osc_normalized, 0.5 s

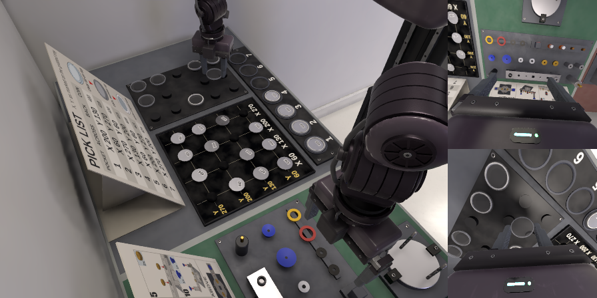R 299 -369 60, 0 0 -100, -70 71 0, 50. L 417 285 236, 0 0 -100, 0 100 0, 110. Base. Camera 658 396 742, -28 -55 -79, -88 47 -2

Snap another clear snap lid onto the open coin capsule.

[-0.437, 0.514, 0.003, 0.000, 0.000, 0.000, 0.27, 0.000, 0.000, 0.000, 0.000, 0.000, 0.000, -1.00, 0.000, 0.000, 0.000]
